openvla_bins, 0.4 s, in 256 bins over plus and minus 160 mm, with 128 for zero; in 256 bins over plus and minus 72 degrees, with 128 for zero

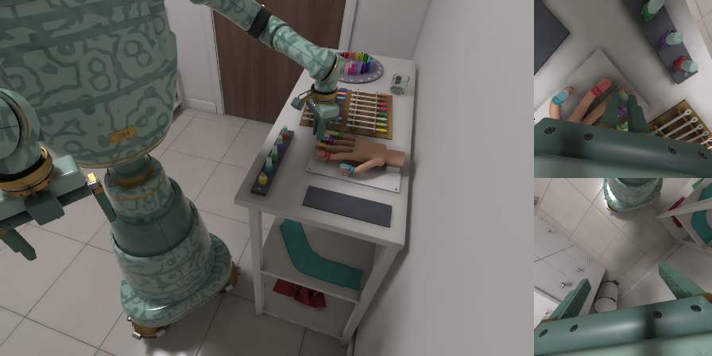R -310 84 512, 0 69 72, 81 -43 40, 110. L 152 -131 957, 1 69 73, -31 -69 66, 15. Base. Camera 1486, 0 -69 -72

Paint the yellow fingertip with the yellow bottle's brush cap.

128 128 128 128 128 128 255 129 123 124 128 128 128 15 128 128 128
